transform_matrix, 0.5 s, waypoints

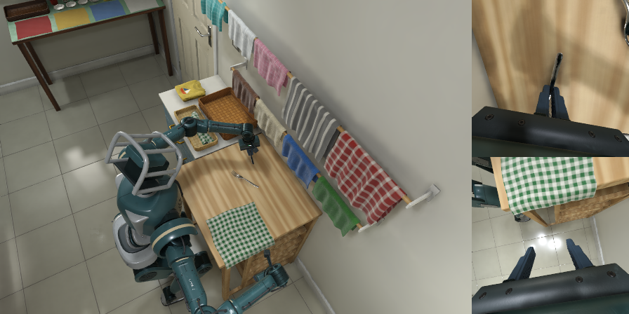R 330 -454 98, -1 34 -94, 100 0 -1, 62. L 638 171 33, 15 -4 -99, -94 29 -15, 6. Base. Camera -7 -730 1510, 31 50 -81, 88 -48 3
right matrix: 0.003 1.000 -0.006 0.330 0.939 -0.001 0.343 -0.454 0.343 -0.007 -0.939 0.098; gripper: 0.062
left matrix: -0.296 -0.944 0.145 0.638 -0.955 0.294 -0.039 0.171 -0.006 -0.150 -0.989 0.033; gripper: 0.006
base: 0.000 0.000 0.000

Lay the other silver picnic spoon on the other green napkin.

right matrix: 0.004 1.000 -0.006 0.330 0.940 -0.001 0.341 -0.454 0.341 -0.007 -0.940 0.098; gripper: 0.060
left matrix: -0.272 -0.952 0.143 0.525 -0.962 0.269 -0.036 0.043 -0.004 -0.148 -0.989 0.071; gripper: 0.004
